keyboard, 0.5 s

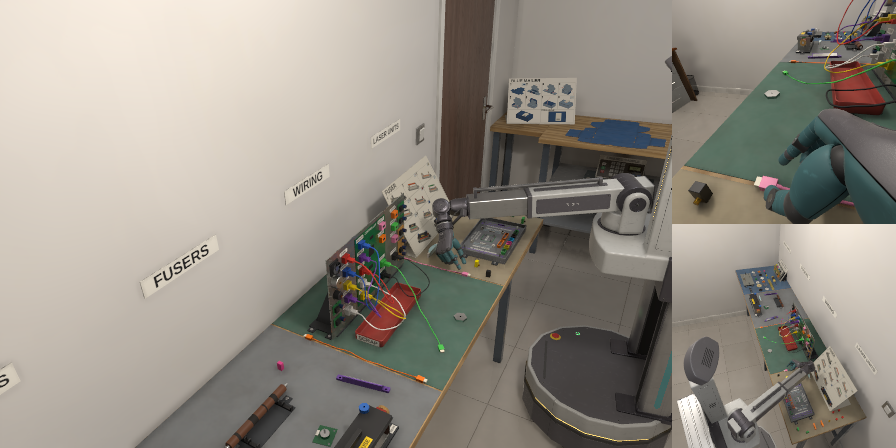R 398 1068 1622, 52 77 -38, -60 1 -80, 11, tips 15 26 122, 15 69 123, 6 36 86, -9 32 78, -18 32 70. Base. Camera 1964, -3 47 88, 100 6 0

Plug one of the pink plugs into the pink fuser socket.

> d8 f30 s6 q1 x1
